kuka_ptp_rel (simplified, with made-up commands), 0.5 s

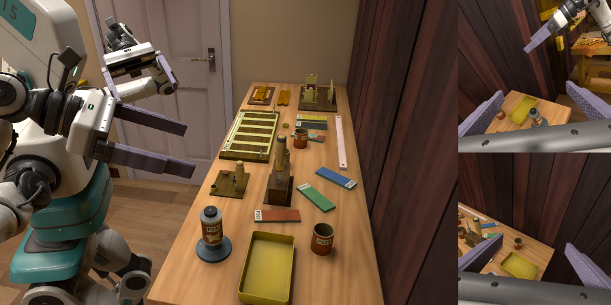R joints 25 99 35 123 -83 81 36, 409 -358 425, 89 6 -44, 7 -100 1, 128. L joints 90 25 -33 127 -94 77 27, 323 -59 413, 32 -89 -34, -95 -28 -14, 128. Torso joints 329. Base. Camera 440 -836 705, 9 84 -53, 99 -12 -4

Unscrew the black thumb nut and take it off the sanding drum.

R: PTP_REL {A1 0.69, A2 -0.17, A3 0.38, A4 0.37, A5 0.33, A6 0.78, A7 0.22}
L: PTP_REL {A1 0.27, A2 0.04, A3 0.17, A4 0.46, A5 0.02, A6 0.08, A7 0.54}
SET_base({forward 55.3, left -5.1, turn_left -10.92})
